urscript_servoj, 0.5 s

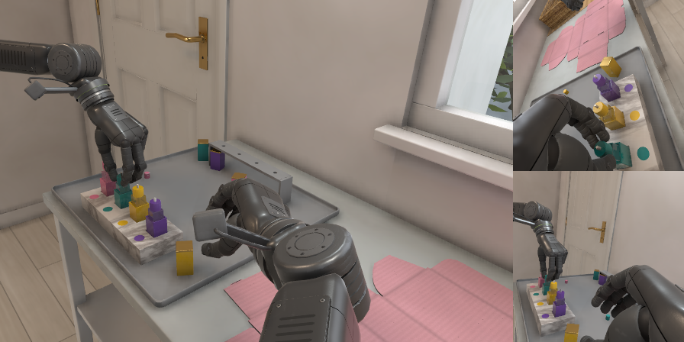R joints 57 78 -54 115 147 -38 -40, 430 -184 159, -9 71 -70, 66 57 50, 36, tips 15 21 124, 21 72 125, 4 72 125, -12 73 122, -28 75 109. L joints 97 56 -88 113 100 -55 -18, 457 135 96, 0 0 -100, -31 95 0, 15, tips 18 -31 125, 24 -62 125, 6 -61 125, -9 -41 56, -22 -41 51. Torso joints 183. Base. Camera 149 -551 472, 62 65 -44, 74 -68 5
servoj([0.9970, 1.3605, -0.9343, 1.9987, 2.5739, -0.6689, -0.7014]) # right
rq_move(158) # right
set_thumb([0.015, 0.021, 0.124]) # right
set_index([0.021, 0.072, 0.125]) # right
set_middle([0.004, 0.072, 0.125]) # right
set_ring([-0.012, 0.073, 0.122]) # right
set_little([-0.028, 0.075, 0.109]) # right
servoj([1.7002, 0.9754, -1.5384, 1.9719, 1.7453, -0.9570, -0.3168]) # left
rq_move(215) # left
set_thumb([0.018, -0.031, 0.125]) # left
set_index([0.024, -0.062, 0.125]) # left
set_middle([0.006, -0.061, 0.125]) # left
set_ring([-0.009, -0.041, 0.056]) # left
set_little([-0.022, -0.041, 0.051]) # left
set_torso([0.183])
set_base([0.000, 0.000, 0.0000])

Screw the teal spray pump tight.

set_thumb([0.015, 0.021, 0.125]) # right
set_index([0.021, 0.072, 0.126]) # right
set_little([-0.027, 0.075, 0.109]) # right
servoj([1.6999, 0.9750, -1.5387, 1.9718, 1.7441, -0.9575, -0.3157]) # left
rq_move(192) # left
set_thumb([0.017, -0.027, 0.125]) # left
set_index([0.024, -0.066, 0.125]) # left
set_middle([0.006, -0.065, 0.125]) # left
set_ring([-0.010, -0.040, 0.060]) # left
set_little([-0.021, -0.041, 0.051]) # left
set_base([0.000, 0.000, -0.0002])
